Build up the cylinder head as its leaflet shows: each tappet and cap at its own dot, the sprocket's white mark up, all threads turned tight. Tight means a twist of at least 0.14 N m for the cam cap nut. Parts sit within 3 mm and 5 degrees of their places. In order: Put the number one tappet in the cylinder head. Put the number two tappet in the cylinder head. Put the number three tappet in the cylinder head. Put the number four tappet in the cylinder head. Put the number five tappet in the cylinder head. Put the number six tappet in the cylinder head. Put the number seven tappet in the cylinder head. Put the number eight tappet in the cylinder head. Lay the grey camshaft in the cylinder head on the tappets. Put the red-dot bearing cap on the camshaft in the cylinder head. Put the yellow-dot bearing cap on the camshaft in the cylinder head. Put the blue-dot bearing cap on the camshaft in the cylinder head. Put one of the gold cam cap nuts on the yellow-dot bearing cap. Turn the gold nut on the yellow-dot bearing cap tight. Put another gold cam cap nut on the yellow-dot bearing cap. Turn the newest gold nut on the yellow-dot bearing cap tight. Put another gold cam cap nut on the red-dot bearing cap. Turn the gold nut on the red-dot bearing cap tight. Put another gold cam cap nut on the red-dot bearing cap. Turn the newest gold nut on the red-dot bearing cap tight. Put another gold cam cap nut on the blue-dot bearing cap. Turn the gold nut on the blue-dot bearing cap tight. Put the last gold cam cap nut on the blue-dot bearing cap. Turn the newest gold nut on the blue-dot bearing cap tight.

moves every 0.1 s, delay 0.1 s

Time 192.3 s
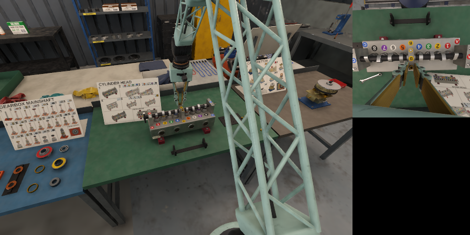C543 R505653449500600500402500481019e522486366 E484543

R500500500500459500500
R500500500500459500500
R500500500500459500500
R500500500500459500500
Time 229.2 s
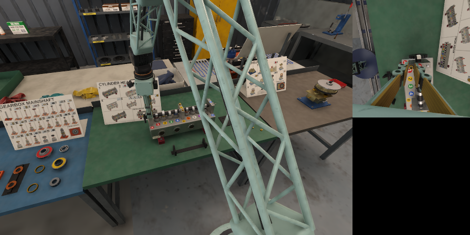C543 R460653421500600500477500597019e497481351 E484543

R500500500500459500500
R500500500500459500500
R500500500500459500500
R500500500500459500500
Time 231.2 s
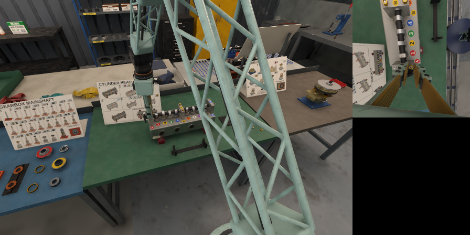C543 R460653421500600500521500402019e497481351 E484543

R500500500500459500500
R500500500500459500500
R500500500500460500500
R500500500500459500500
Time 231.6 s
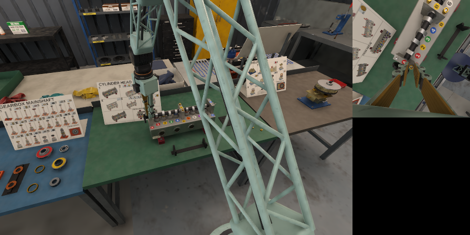C543 R460653421500600500574500432019e497481351 E484543

R500500500500459500500
R500500500500459500500
R500500500500462500481
R500500501500476500500
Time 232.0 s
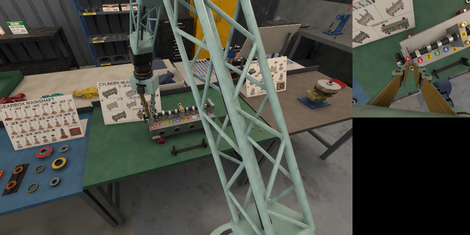C543 R460653421500600500599500487019e497481351 E484543

hold
hold
hold
hold
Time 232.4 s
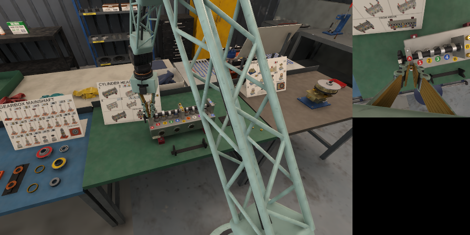C543 R460653421500600500600500494012e497481351 E484543

R500500500500503501500
R500500500500517501500
R500500500500532500500
R499500500500540500500
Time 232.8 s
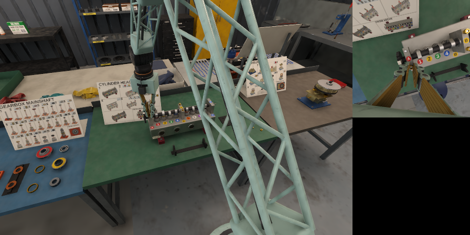C543 R460653421500600500597500477012e497481351 E484543

R499500500500541500500
R499500500500541500500
R499500500500541500500
R499500500500541500500
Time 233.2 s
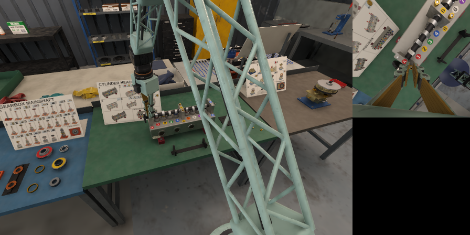C543 R460653421500600500565500424012e497481351 E484543

R499500500500540500500
R499500500500541500500
R499500500500541500500
R499500500500541500500
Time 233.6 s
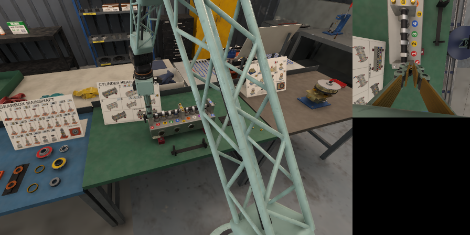C543 R460653421500600500509500400012e497481351 E484543

R499500500500541500500
R499500500500540500500
R499500500501540500500
R499500500501541500500
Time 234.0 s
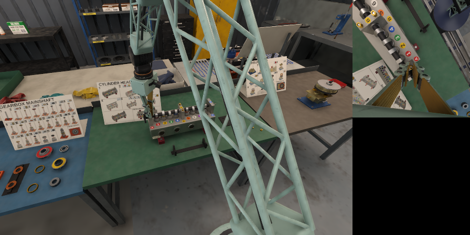C543 R460653421500600500450500413012e497481351 E484543

R499500501500541500500
R499500501500541501500
R499500501500541501500
R499500501500540500500
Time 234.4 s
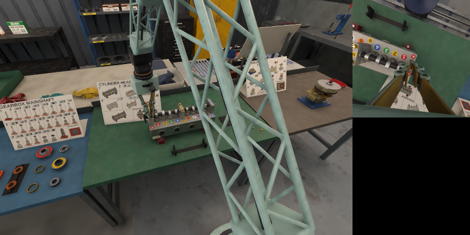C543 R460653421500600500409500459012e497481351 E484543

R499500501500540500500
R499500501501541500500
R500500501501541501500
R500500501501541500500
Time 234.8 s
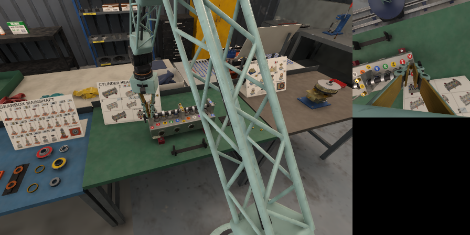C543 R460653421500600500403500526012e497481351 E484543

R500500501500541500500
R499500501500541500500
R500500500501541501500
R500500500501541500500
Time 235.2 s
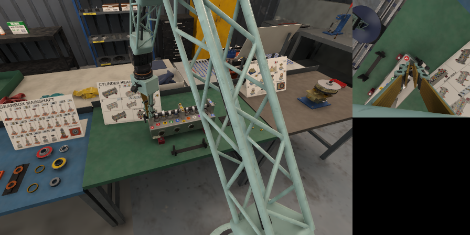C543 R460653421500600500437500577012e497481351 E484543

R500500501500541500500
R500500501500541500500
R500500500500540500500
R500500500500540500500
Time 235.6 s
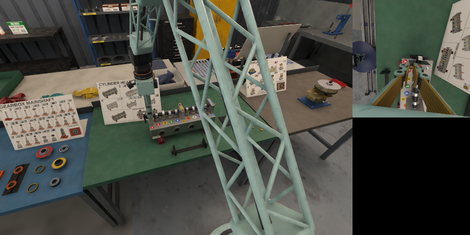C543 R460653421500600500486500599012e497481351 E484543

R500500500500541500500
R500500500500541500500
R500500500500538500500
R500500500500524500500
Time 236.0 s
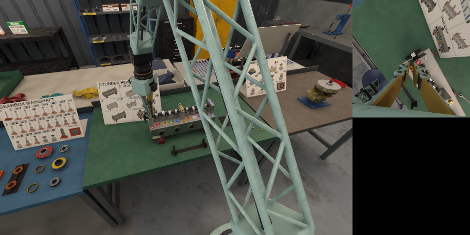C543 R460653421500600499551500586012e497481351 E484543

hold
hold
hold
R500500500500500500510
R500500500500500500507
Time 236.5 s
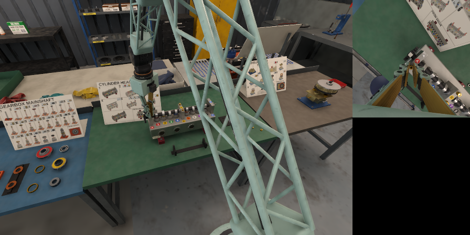C543 R460653421500600499557500582012e497481351 E484543

hold
hold
R500500500500491500500
R500500500500474500500
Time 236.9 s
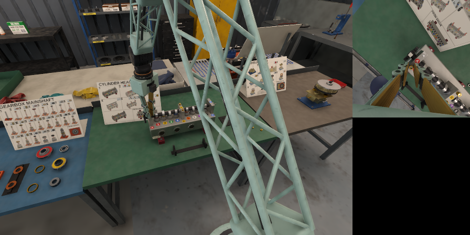C543 R460653421500600500557500582019e497481351 E484543

R500500500500462500500
R500500500500459500500
R500500500500459500500
R500500500500458500500
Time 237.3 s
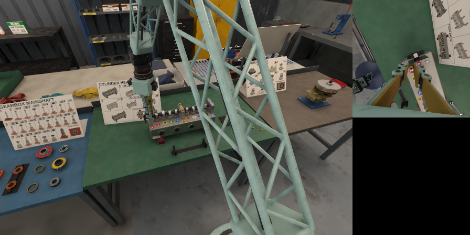C543 R460653421500600500505500600019e497481351 E484543

R500500500500458500500
R500500500500459500500
R500500500500459500500
R500500500500459500500
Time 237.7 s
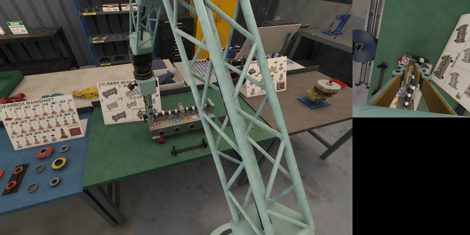C543 R460653421500600500452500588019e497481351 E484543

R500500500500459500500
R500500500500459500500
R500500500500459500500
R500500500500459500500
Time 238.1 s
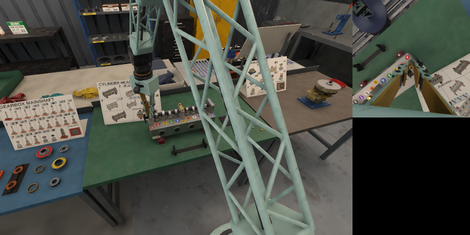C543 R460653421500600500406500535019e497481351 E484543

R500500500500460500500
R500500500500459500500
R500500500500459500500
R500500500500459500500
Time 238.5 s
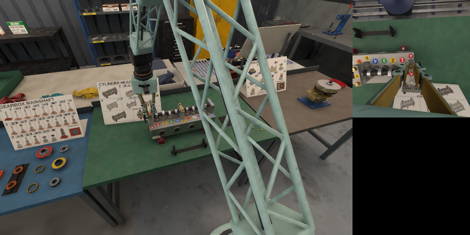C543 R460653421500600500402500482019e497481350 E484543

R500500500500459500500
R500500500500459500500
R500500500500459500500
R500500500500459500500
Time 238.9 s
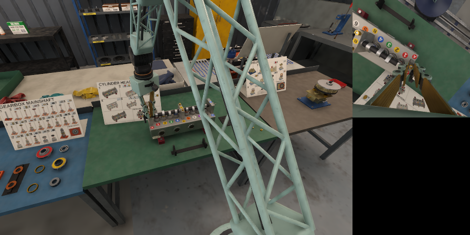C543 R460653421500600500431500428019e497481351 E484543

R500500500500459500500
R500500500500459500500
R500500500500459500500
R500500500500459500500
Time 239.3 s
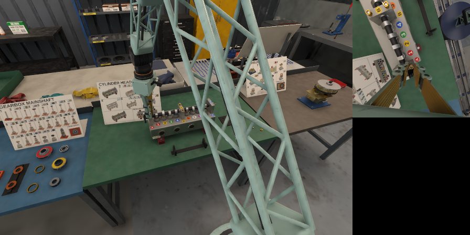C543 R460653421499600500493500400019e497481351 E484543

R500500500500459500500
R500500500500459500500
R500500500500459500500
R500500500501458500500
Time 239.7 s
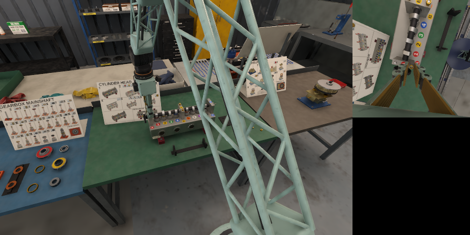C543 R460653421500600500553500415019e497481351 E484543

R500500500501459500500
R500500500500459500500
R500500500500459500500
R501500500500461500481
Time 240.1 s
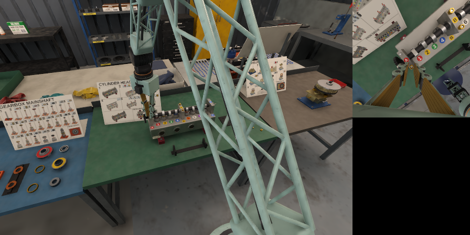C543 R460653421500600500593500462019e497481351 E484543

R501500500500475500500
R500501500500491500500
hold
hold
